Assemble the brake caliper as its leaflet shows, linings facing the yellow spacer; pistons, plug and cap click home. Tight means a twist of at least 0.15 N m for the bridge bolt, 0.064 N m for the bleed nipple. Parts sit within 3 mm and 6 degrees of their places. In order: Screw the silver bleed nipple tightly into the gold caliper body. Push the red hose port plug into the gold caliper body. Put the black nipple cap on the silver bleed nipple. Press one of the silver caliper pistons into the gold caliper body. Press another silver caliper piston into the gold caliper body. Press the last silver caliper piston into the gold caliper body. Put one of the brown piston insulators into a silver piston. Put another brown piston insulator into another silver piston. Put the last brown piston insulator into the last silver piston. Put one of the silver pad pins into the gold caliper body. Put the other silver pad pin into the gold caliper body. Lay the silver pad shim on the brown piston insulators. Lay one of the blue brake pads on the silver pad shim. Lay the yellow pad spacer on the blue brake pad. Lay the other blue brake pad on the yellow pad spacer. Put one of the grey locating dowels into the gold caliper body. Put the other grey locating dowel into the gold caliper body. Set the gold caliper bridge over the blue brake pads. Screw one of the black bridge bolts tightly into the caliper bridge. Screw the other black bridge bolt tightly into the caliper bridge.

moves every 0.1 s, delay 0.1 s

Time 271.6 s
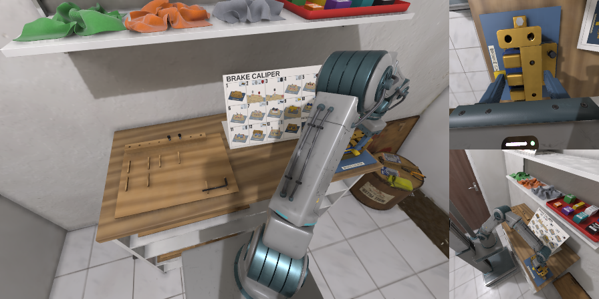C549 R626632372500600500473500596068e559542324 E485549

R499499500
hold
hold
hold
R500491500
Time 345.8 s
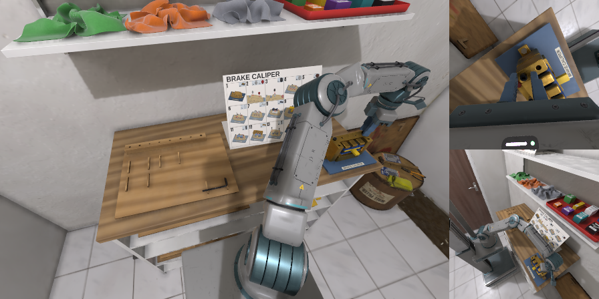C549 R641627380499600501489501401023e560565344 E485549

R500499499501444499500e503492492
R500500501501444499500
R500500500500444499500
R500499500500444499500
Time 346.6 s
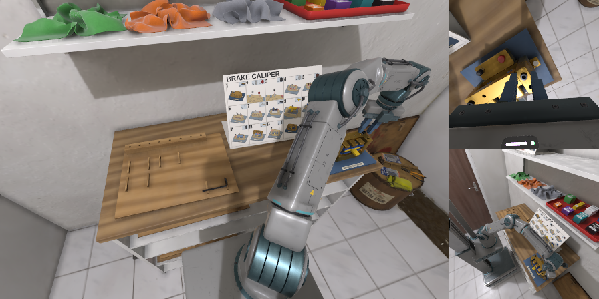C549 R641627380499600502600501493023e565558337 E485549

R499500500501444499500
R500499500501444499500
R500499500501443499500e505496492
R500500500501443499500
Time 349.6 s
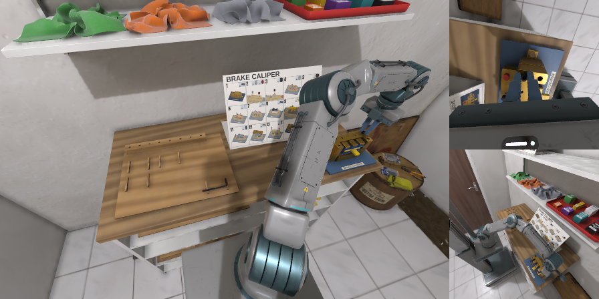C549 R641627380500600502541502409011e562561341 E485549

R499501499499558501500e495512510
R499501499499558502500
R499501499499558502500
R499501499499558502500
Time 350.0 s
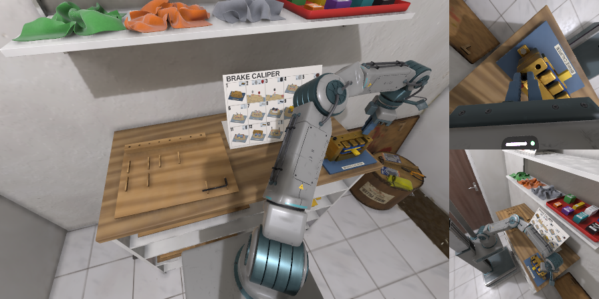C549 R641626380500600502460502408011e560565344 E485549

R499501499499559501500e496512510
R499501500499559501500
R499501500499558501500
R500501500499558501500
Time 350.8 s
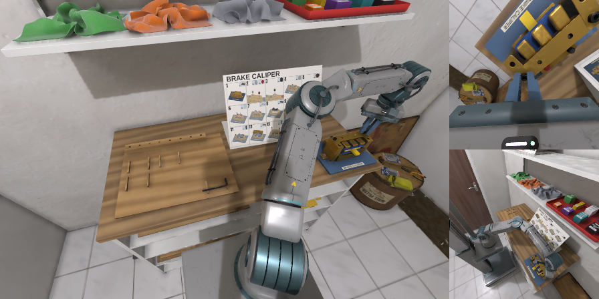C549 R641627380499600502412498548011e558573350 E485549

hold
R500500500500502500500
hold
hold
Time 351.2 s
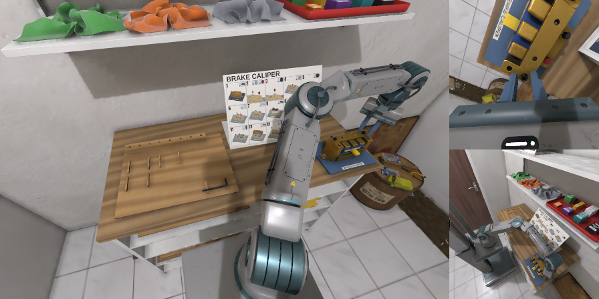C549 R641627380500600502425499566023e558574351 E485549

hold
R500500500500478500500e501500500
R500500500500455499500
R500500500501444499500
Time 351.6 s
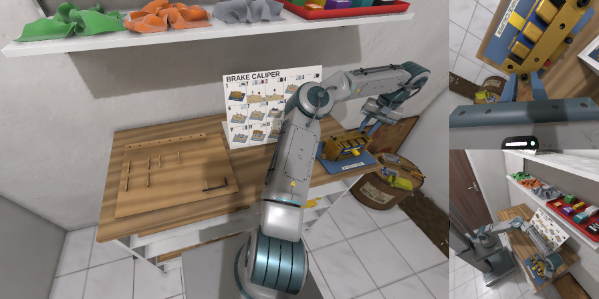C549 R641627380500600501408499540023e558573350 E485549

R500499500501444499500e502491494
R500499500500444499500
R500500500500443499500
R499499500501443499500e502491495
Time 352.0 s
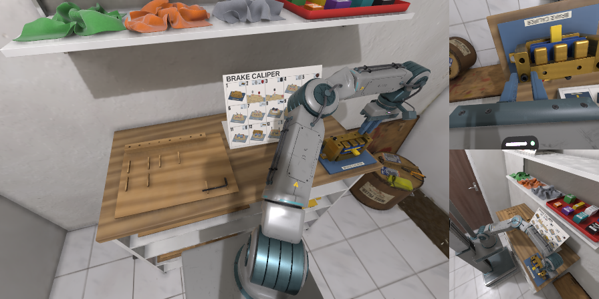C549 R641627380500600501408500461023e559569347 E485549

R500500499501444499500
R500500500500444499500
R500500500500444499500
R500499500501444499500
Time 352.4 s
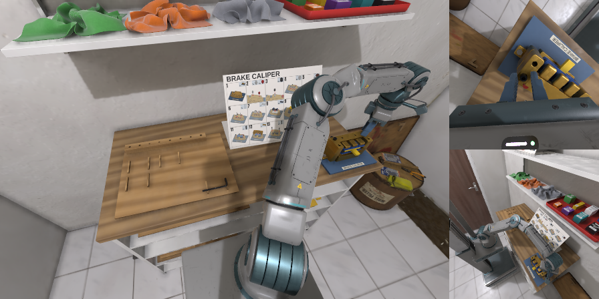C549 R641627380500600502464501407023e560565345 E485549

R499500500501444499500e503492493
R500499500500444499500
R500500500500444499500
R500499501501444499500
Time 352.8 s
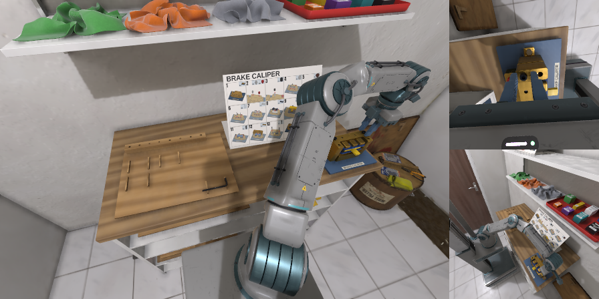C549 R641627380499600501533502405023e561563342 E485549

R500500499501444499500e504492493
R500500500500443499500
R500500500500443498500
R500500500501444499500
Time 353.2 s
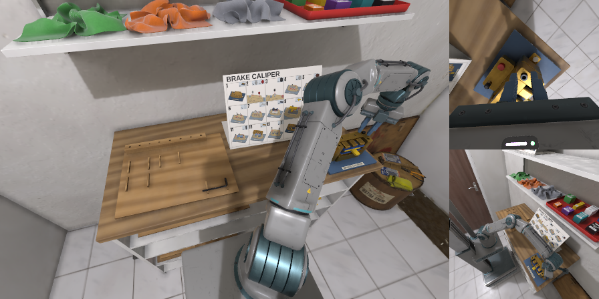C549 R641627380499600501591501459023e563559339 E485549

R499499500501444499500
R500500500500444499500e505495492
R500499500500444499500
R500500500501444499500
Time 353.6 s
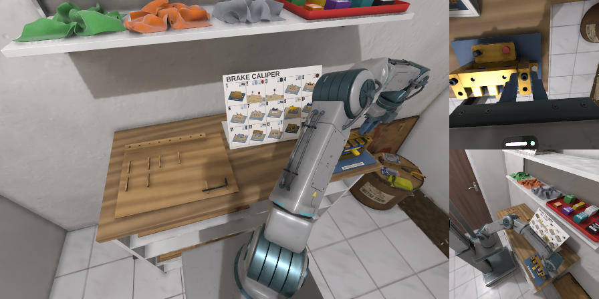C549 R641627380499600501589500546023e567556334 E485549

R500500500501444499500
R500500499501444498500
R500499500501447498500e504495493
R500499500500466499500
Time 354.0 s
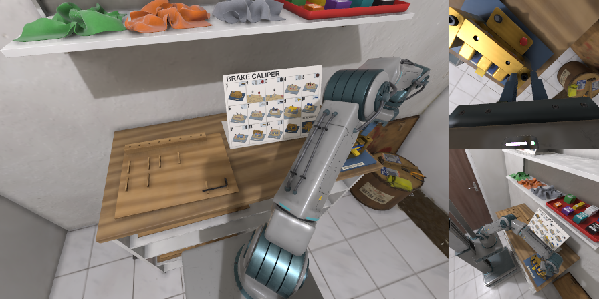C549 R641627380500600502538498592023e569553331 E485549

R500500500500487500500
hold
R500500500500500500478
hold
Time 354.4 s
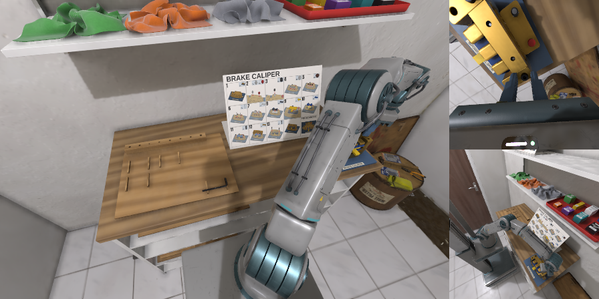C549 R641627380499600502519498598022e570553330 E485549

hold
hold
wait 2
R500500499500522501500
R500500499500543501500
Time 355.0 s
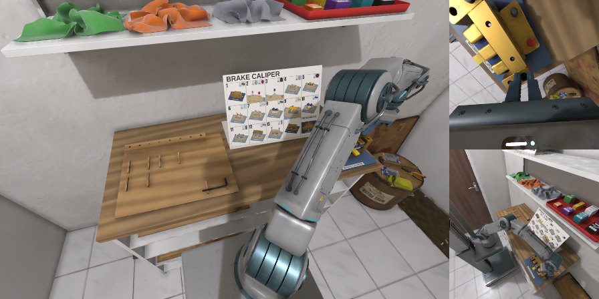C549 R641627380500600502521498598011e570553330 E485549

R500500499499554501500
R499500499499554501500
R499500500499554502500e493507511
R499500499499554502500
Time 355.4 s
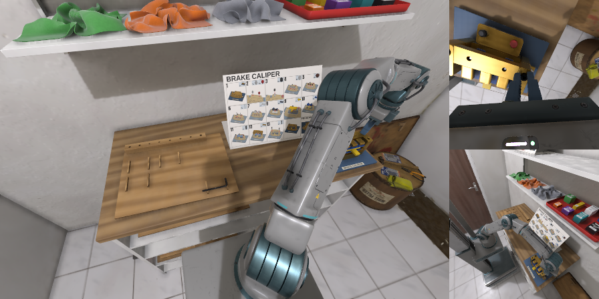C549 R641627380500600502587499549011e566555334 E485549

R499500499499554502500
R500500499499554501500
R500500499499555502500e494509510
R500500499499555502500
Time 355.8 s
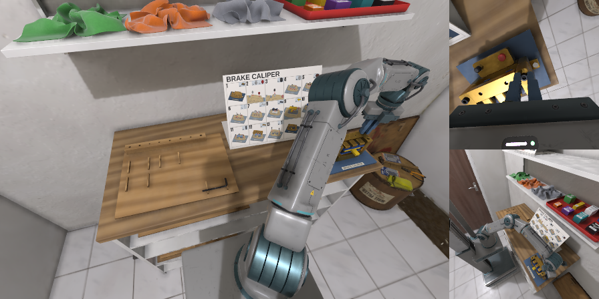C549 R641627380500600502599500483011e565557337 E485549

R500500499499554502500
R500500499499554501500
R500500499499554501500e494510509
R500500499499554501500
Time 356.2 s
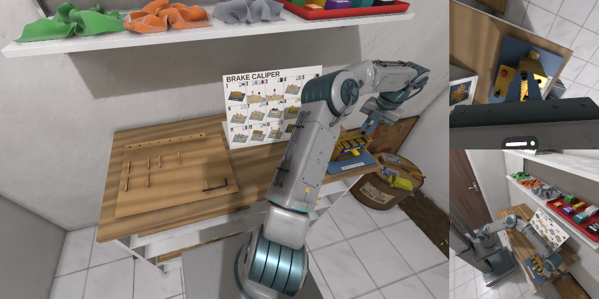C549 R641627380500600502558502419011e562560340 E485549

R500500499499554501500
R500500499499554501500
R500500499500555501500e496510509
R500500499500555501500
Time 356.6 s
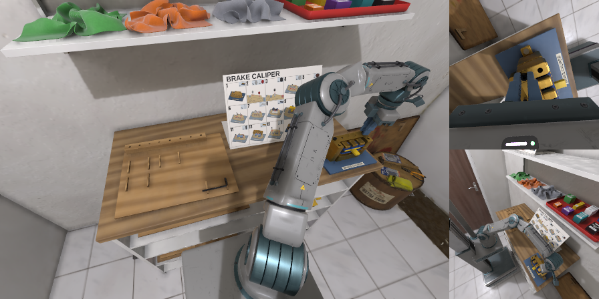C549 R641627380500600502475502403011e560565345 E485549

R500500499499554501500
R500500499499554501500
R500500499499554501500e498510507
R500500499500554501500
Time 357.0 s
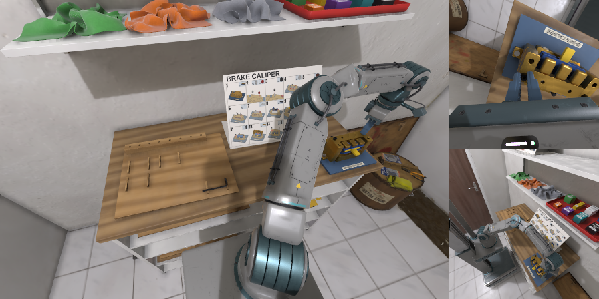C549 R641627380500600502414501448011e559568347 E485549

R500500499500555501500
R500500500500494500500e500499499
hold
R500500500500481500500
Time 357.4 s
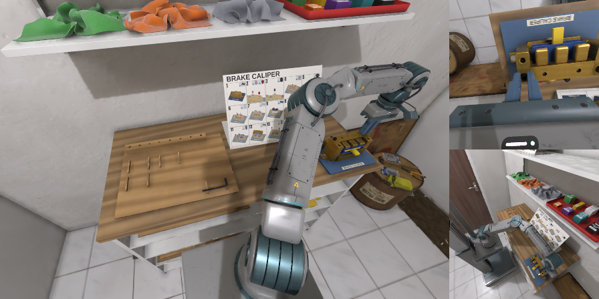C549 R641627380500600502407500464011e559570348 E485549

hold
hold
R500500500500499500512
hold
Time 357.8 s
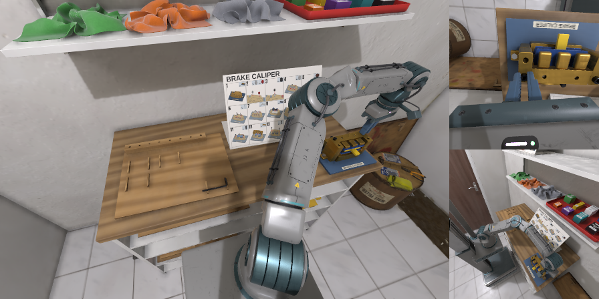C549 R641627380500600502408500460011e559569348 E485549

hold
hold
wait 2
R497487498
R493473494
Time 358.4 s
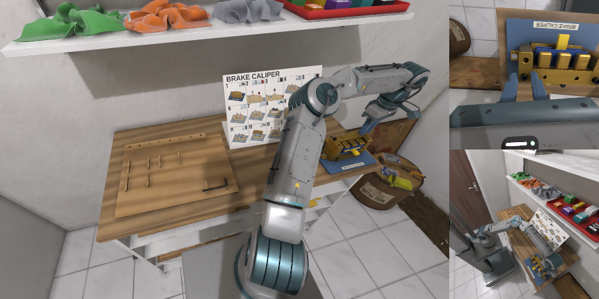C549 R641627380500600502409500459023e559569348 E485549

R485462484
R476461475e472472490
R471466470
R471473471
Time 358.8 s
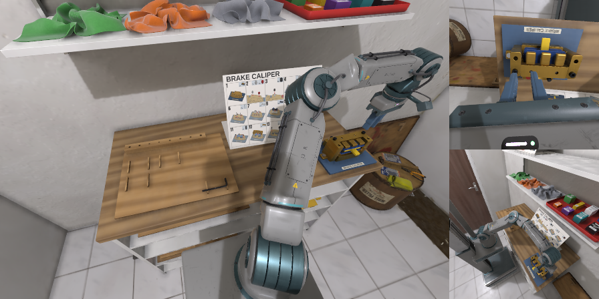C549 R633612373500600502409501459023e548557343 E485549

R476482476
R483489482
R491495490
hold
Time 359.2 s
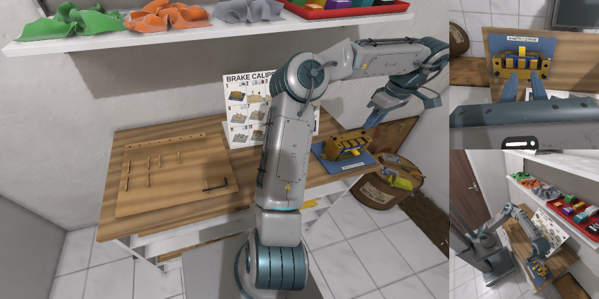C549 R625605365500600502409501459023e541551339 E485549

hold
hold
R499500500
hold
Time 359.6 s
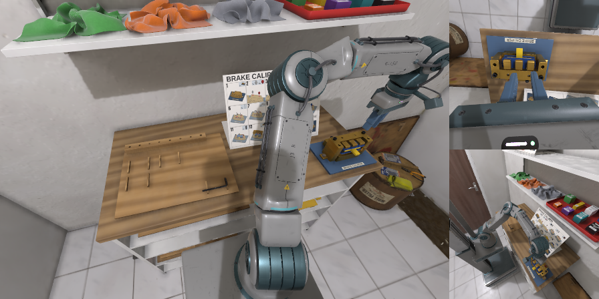C549 R624605364499600502409500460023e540550339 E485549

hold
hold
hold
hold
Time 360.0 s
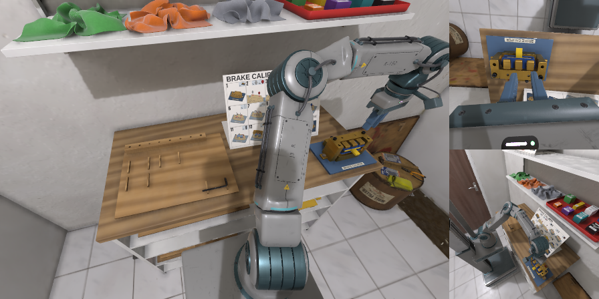C549 R624605364499600502409500460023e540550339 E485549

hold
hold
hold
hold
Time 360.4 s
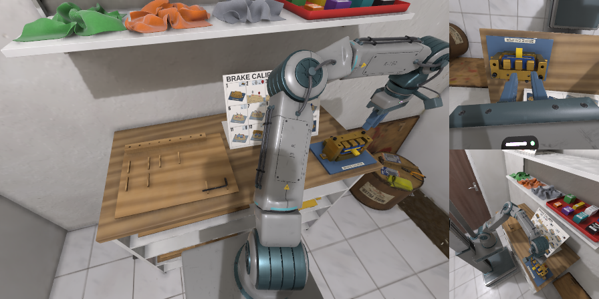C549 R624605364499600502409500460023e540550339 E485549

done
